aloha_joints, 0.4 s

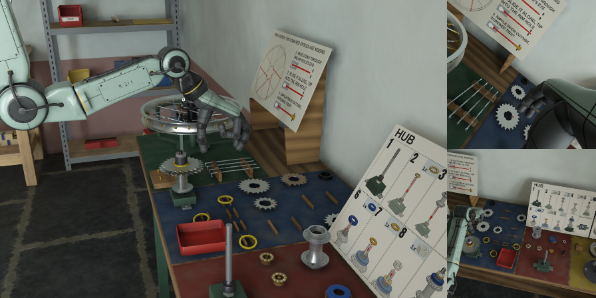R joints -11 1 106 -3 -71 4, 573 105 145, -1 -1 -100, 99 12 -1, 74, tips 19 9 149, 31 102 150, 8 103 150, -13 48 79. Torso joints 825. Base. Camera 402 -979 586, 15 91 -38, 99 -16 -1
[-0.190, 0.019, 1.851, -0.047, -1.236, 0.066, 0.64, 0.019, 0.009, 0.149, 0.031, 0.102, 0.150, 0.008, 0.103, 0.150, -0.013, 0.048, 0.079, 0.825, 0.000, 0.000, 0.000]

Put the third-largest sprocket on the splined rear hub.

[-0.068, 0.195, 1.499, 0.325, -1.127, -0.558, 0.65, 0.019, 0.009, 0.149, 0.031, 0.102, 0.150, 0.008, 0.102, 0.150, -0.013, 0.048, 0.079, 0.825, 0.000, 0.000, 0.000]
